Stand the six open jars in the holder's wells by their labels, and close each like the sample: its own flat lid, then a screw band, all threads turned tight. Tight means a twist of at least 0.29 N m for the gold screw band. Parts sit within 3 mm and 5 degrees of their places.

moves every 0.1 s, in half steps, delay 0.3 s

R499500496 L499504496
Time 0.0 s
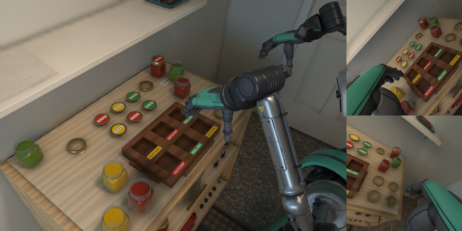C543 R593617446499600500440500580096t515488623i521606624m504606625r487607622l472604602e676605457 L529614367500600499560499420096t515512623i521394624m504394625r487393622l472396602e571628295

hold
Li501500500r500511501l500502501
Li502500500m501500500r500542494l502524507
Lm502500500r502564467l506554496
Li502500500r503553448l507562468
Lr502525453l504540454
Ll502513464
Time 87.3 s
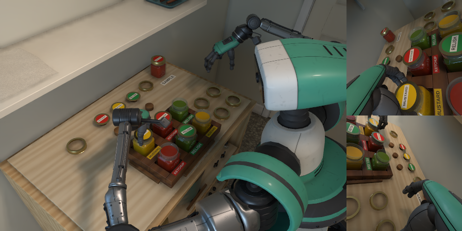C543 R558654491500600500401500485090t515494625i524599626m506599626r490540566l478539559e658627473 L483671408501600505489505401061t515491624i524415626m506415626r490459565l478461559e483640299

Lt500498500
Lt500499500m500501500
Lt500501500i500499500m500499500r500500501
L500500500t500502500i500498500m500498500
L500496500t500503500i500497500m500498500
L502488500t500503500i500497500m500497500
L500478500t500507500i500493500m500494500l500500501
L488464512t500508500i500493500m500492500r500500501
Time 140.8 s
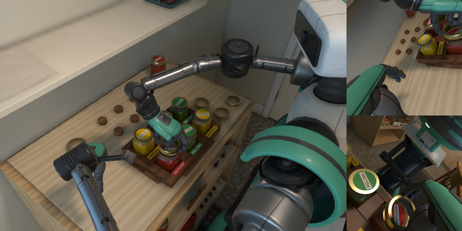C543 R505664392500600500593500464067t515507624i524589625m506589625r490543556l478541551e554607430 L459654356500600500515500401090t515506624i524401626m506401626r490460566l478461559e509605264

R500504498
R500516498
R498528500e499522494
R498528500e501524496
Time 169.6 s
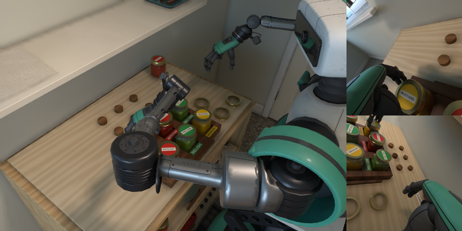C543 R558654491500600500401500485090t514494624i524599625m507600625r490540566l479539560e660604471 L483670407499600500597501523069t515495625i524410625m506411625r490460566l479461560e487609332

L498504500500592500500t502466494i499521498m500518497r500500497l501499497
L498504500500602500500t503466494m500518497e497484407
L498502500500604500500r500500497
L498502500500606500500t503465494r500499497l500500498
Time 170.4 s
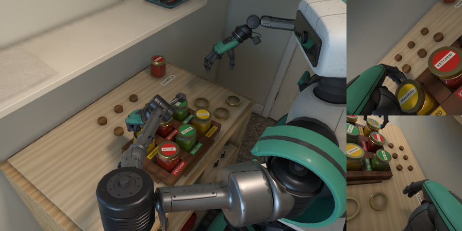C543 R558654491500600500401500485090t514494624i524599625m507600625r490540566l479539560e660604471 L483670408499600499554500416066t515493625i524412625m506412625r490460559l479460553e487604304

L498502502502576500500t502475497i499514500m500511499
L498502502500576500500t502476498i499513500r500499499l500499499
L498502502500584500500t501477498i499513500m500510499r500499499e495542529
L498502502500596500500t500476498
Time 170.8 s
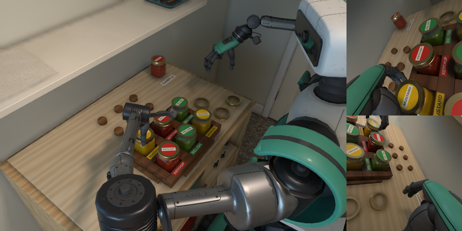C543 R558654491500600500401500485090t514494624i524599625m507600625r490540566l479539560e660604471 L482670408500600500499500400066t515493625i524412626m506412625r490459557l478459552e487603302

L500502502500594500500t496475498m500510499r499499499
L504502501500582500500t491475497i501516500
L506502499500558500500t487473496i502517499
L504502499500532500500t484471495m503511498r500499500
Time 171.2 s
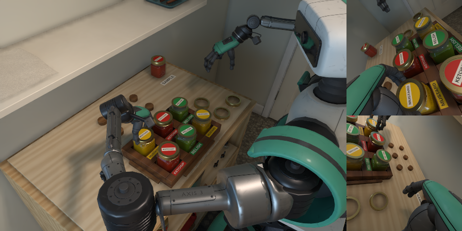C543 R557654491500600500401500485090t514494624i524599625m507600625r490540566l479539560e660604471 L481670409500600500436500423066t525493625i521410626m504414625r490458556l478458551e486611311

Lt487472495i501518499m503510498
L503502495500506500500t486472496i502516500m503509499
Lt485475497i502515500m503508499
Lt484477497i502513500m503507499
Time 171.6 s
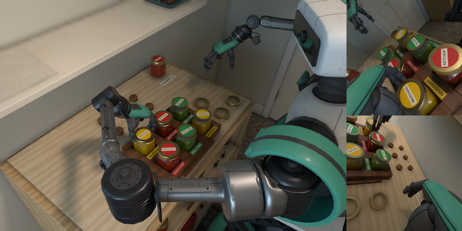C543 R557654491500600500401500485090t514494624i524599625m507600625r490540566l479539560e660604471 L481670409500600501423500436065t522493625i522411625m504415625r490457556l478458551e486613317

R504506499500496500500t501495500i500505500m500505500 Lt493489499i501507500m501504499
R510514498500488500500 L503500495t503500500i499500500m499500500
R517528495500476500500 Lt509502500i499499500m499499500
R529544493500462500500t500499500 L503498495t508502500i500498500m500498500
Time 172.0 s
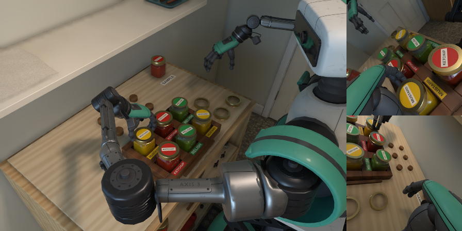C543 R558654491500600500401500484092t515493624i524600625m507600625r490540566l479539560e660604471 L481670409500600501423501436064t512492624i523411625m505414625r490457556l478458551e486613317

R539560494500448500500 L502494498t504502500i500498500m500498500
R549576492500436500500 L502484500t503502500i500498500m500498500
R553586491500428500500 L496474490t499509500i501492500m501490500r500502503l500501503
R553586491500426500500e470500517 L488466476500498500500t496510500i501491500m501489500r500503504
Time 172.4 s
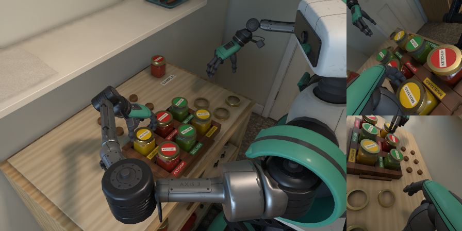C543 R565664490500600500411500454096t515490623i524604625m507605625r490540566l479539560e660605471 L482669409500600501422501437071t521496624i522408625m504412625r490457556l478458551e486613317

R551580490500430500500e468498515 L478466453500484500500t495508500i501494500m502491500r500502507l501502506
R543568491500438502500e472500513 L470472428500462500500t496503500i501500500l501501504
R535554492500452500500e477502510 L463480411500446500500r500501503l500500503
R522534496502470500500e485500507 L458484403500442500500r500500502l500500502
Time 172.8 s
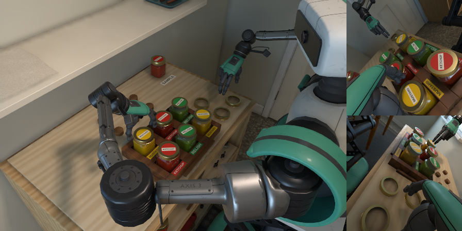C543 R576682488500600499446499416096t515490624i524604625m507605625r490540566l479539560e655606474 L479662402500600501427500431091t517506624i523399625m506401626r490460561l478460555e486610312

R510518498502484500500 L458486403500442498500t499500500r500500502
R504510499 L458488405500444498500r500500502
R502504500500498500500 L461488407498444500500r500500502l501500501
R500502500 L460488405498444500500
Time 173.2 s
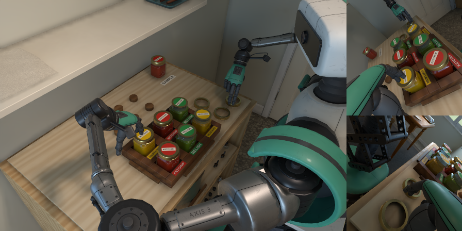C543 R580688487500600500464500407096t515490624i524604625m507605625r490540566l479539560e650606475 L470658382500600501462501408090t516506624i523401625m506401626r490460564l478460558e492607288

L461488411500448500500
L467490422500456500500l500501501
L475494443500466500500
L482498462498476500500
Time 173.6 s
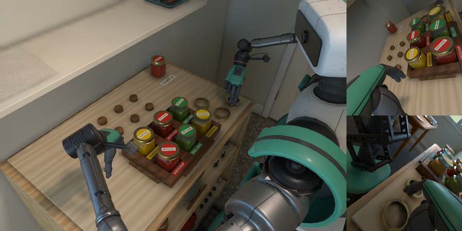C543 R580688487500600500464500407096t515490624i524604625m507605625r490540566l479539560e650606476 L462655363500600501500501400090t515506624i523401625m506401626r490460566l479460559e503605270

L491500479498488500500
hold
L500502498500500500500
hold
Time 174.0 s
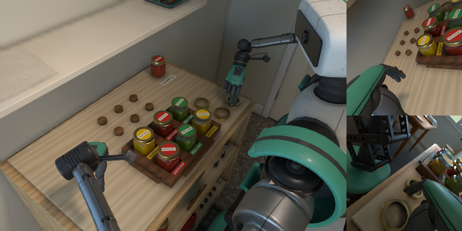C543 R580688487500600500464500407096t515490624i524604625m507605625r490540566l479539560e650606476 L459654356500600500515500401090t515506624i523401625m506401626r490460566l478461560e509605264

hold
R500504500 L500504502
Re496490501 Le498490502
R500504500e490480502 L500504500e500478502
Re486472502 Le500468502
Re484470503 Le498466502
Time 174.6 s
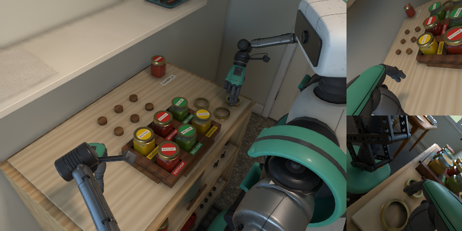C543 R580688488500600500464500407096t515490624i524604625m507605625r490540566l479539560e650606476 L459654356500600500515500401090t515506624i523401625m506401626r490460566l478461560e509604264

Re484468501 Le498466502
Re484472501 L500502500e498470502
R500502500e488478500 Le500476502
Re496482499 L500502500
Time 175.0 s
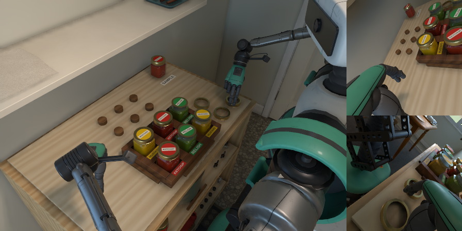C543 R580688488500600500464500407096t515490624i524604625m507605625r490540566l479539560e646600476 L459654356500600500515500401090t515506624i523401625m506401626r490460566l478461560e509597264

hold
hold
hold
hold
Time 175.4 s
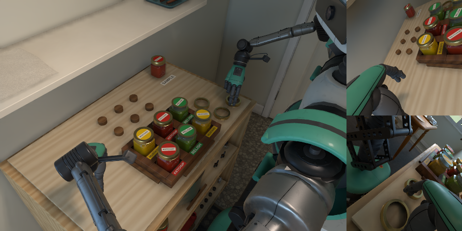C543 R580688487500600500464500407096t515490624i524604625m507605625r490540566l479539560e644596476 L459654356500600500515500401090t515506624i523401625m506401626r490460566l478461560e509594265

hold
R500518500t500506501i500495501m500497500
R500534500t500512501i500489501m500491500e490518502
R500534500t500514501i500487501m500488500
R500522502t500511500i500489500m500488500
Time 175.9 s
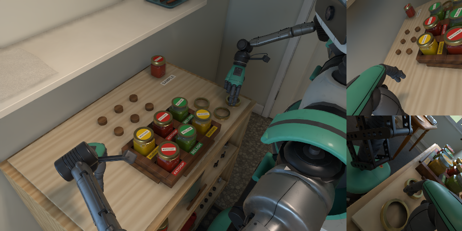C543 R580688488500600500464500407096t515490624i524604625m507605625r490540566l479539560e644597476 L459654356500600500515500401090t515506624i523401625m506401626r490460566l478461560e509594265

Rt500509500i500491500m500488500
Rt500504500i500499500m500497500
Rt500517499i499494500m500494499r500500498l500501498
Rt501531497i499488500m499489499r500500497l501500497
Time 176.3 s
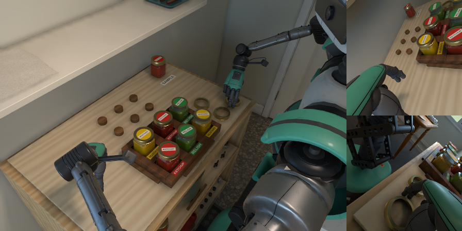C543 R580694488500600500464500407072t515504625i524590626m507591625r490540566l479539560e642599476 L459654356500600500515500401090t515506624i523401625m506401626r490460566l478461560e509594265

Rt502536495i499483500m499484498
Rt503537493i499480498m499481497r500500497l501500497
Ri499479498r500500497
R500492498l500500498
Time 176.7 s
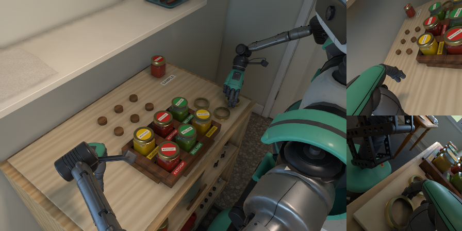C543 R580694488500600500464500407067t515508625i524589626m506590625r490540564l479539558e642599476 L459654356500600500515500401090t515506624i523401625m506401626r490460566l478461560e509594265

R497480496500496500500t503535494i498481499r500500497l500500498
R487466484500480500500t502532494i498483499m500483497l500500498
R474456468500460500500t502528496i499485499m500486498r500501497l500501498
R457450448500446500500t501524497i499487500m500488499l500501498
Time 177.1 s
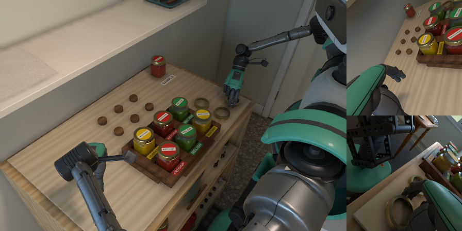C543 R579692487500600500465500406066t515508625i524588625m506589625r490540561l479539555e643599476 L459654356500600500515500401090t515506624i523401625m506401626r490460566l478461560e509594265

R445448436500440500500t501521498i499489500m500490499r500501498
R440452429500438498500t501519499i499491500m500491499r500501498l500501499e433482509
R439454427500438498500t501517499l500501499e422480507
R441454426500438498500t501519499i499489500r499501499e419478501
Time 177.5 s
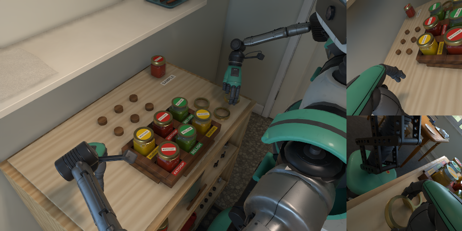C543 R573683479500600500494500400067t515507625i524588625m506589625r490541558l479540552e636596478 L459654356500600500515500401090t515506624i523401625m506401626r490460566l478461560e509594265

R441454426498438500500t501525498i499487500m500488499r499502499l500501499e416480495
R439456427498438500500t502528497i499486500m500487499e413482490
R439460427500438500500t502530496i499485499m500486498e406482483
R437466425500438500500e399484474
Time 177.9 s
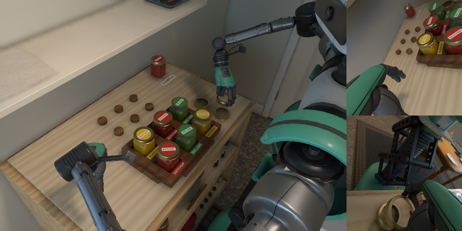C543 R560672464500600500539500408068t515506624i523588625m506589625r490542556l478541551e619592478 L458654356500600500515500401090t515506624i523401625m506401626r490460566l478461560e509594265

R437476423498438500500t502530496e401484465
R444490430498444500500
R452498441500452500500
R465504459500466500500t501528496m500487498
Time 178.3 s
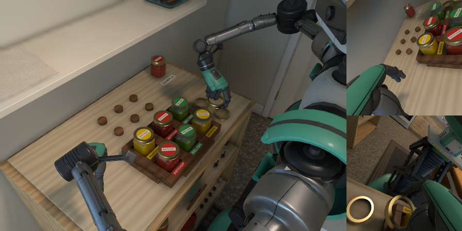C543 R545664446501600500579500439067t515507625i524588625m506589625r490543556l478542551e599589473 L458654356500600500515500401090t515506624i523401625m506401626r490460566l478461560e509594265

R480506475500480502500t501527497i499487500
R492504489500492502500t501526497m500488498
Rt501525497
R500502500
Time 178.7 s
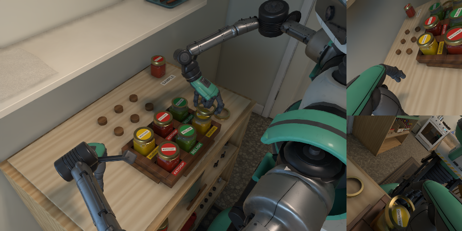C543 R537663437501600500593500462067t515507625i524588625m506589625r490543556l478542551e586590466 L458654356500600500515500401090t515506624i523401625m506401626r490460566l478461560e509594265

hold
R500504500
R498516498
R496528499
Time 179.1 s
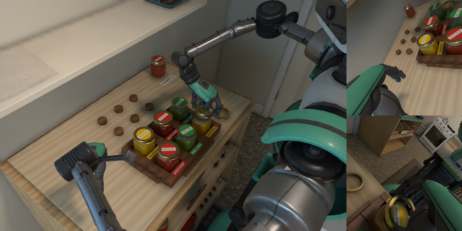C543 R537664437500600500593500463067t515507624i524588625m506589625r490543556l478542551e586590466 L459654356500600500515500401090t515506624i523401625m506401626r490460566l478461560e509594265

R496528499
R498520500
R500514500e498496498
R500508500500504500500t501525498i499488500m501489499
